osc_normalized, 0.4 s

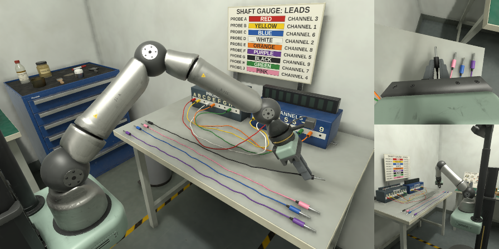R 542 -444 74, 14 -57 -81, -95 -30 5, 12. Base. Camera -68 -597 557, 60 64 -47, 70 -71 -7

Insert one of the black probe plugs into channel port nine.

[0.119, 0.060, 0.096, -0.031, 0.078, 0.419, 0.99, 0.000, 0.000, 0.000]
